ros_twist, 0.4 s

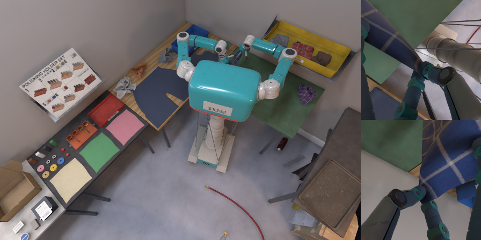R 541 -39 1089, 44 16 -88, 30 90 31, 0, tips 0 -1 123, 75 0 122, 0 6 128, -85 0 118. L 313 44 1088, -7 -30 -95, -30 -90 31, 0, tips 0 7 125, 75 0 122, 0 -2 126, -75 0 122. Base. Camera -792 -85 2350, 40 22 -89, 35 -93 -8

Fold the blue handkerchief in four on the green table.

right_twist: {linear: {x: -0.015, y: -0.055, z: -0.079}, angular: {x: 0.04, y: 0.00, z: 0.02}}
right_gripper: {position: 0.000}
right_thumb: {thumb_x: 0.000, thumb_y: 0.000, thumb_z: 0.000}
right_index: {index_x: 0.000, index_y: 0.000, index_z: 0.000}
right_middle: {middle_x: 0.000, middle_y: 0.000, middle_z: 0.000}
right_ring: {ring_x: 0.000, ring_y: 0.000, ring_z: 0.000}
left_twist: {linear: {x: -0.023, y: -0.053, z: -0.082}, angular: {x: -0.17, y: 0.04, z: 0.00}}
left_gripper: {position: 0.000}
left_thumb: {thumb_x: 0.000, thumb_y: 0.000, thumb_z: 0.000}
left_index: {index_x: 0.000, index_y: 0.000, index_z: 0.000}
left_middle: {middle_x: 0.000, middle_y: 0.000, middle_z: 0.000}
left_ring: {ring_x: 0.000, ring_y: 0.000, ring_z: 0.000}
cmd_vel: {linear: {x: 0.000, y: 0.000}, angular: {z: 0.000}}
